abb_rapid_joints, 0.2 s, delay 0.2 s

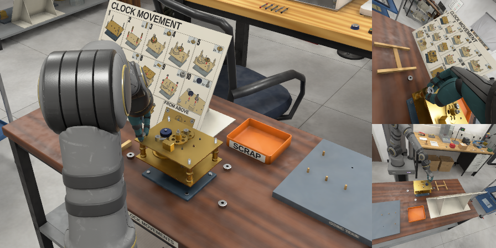R joints -50 9 -10 115 -15 21 23, 412 288 120, 0 -2 -100, 87 50 -1, 10, tips 11 28 104, 21 51 106, 6 51 105. Torso joints 530. Base. Camera -143 -296 702, 63 52 -57, 63 -78 -1
MoveAbsJ [-49.8,8.7,-9.9,115.4,-15.3,20.9,23.0], vmax, fine, tool0;
g_MoveTo 10.3;
Set_thumb [11.4,28.4,104.0];
Set_index [21.0,51.4,105.8];
Set_middle [5.5,51.2,105.3];
Set_torso [530.1];
Set_base [0.0,0.0,0.0];

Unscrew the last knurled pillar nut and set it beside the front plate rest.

MoveAbsJ [-6.1,14.0,26.5,110.1,29.8,30.1,-59.0], vmax, fine, tool0;
g_MoveTo 0.0;
Set_thumb [14.1,40.4,100.3];
Set_index [18.0,40.5,102.8];
Set_middle [4.5,43.1,102.3];
Set_base [-0.2,-0.1,0.0];
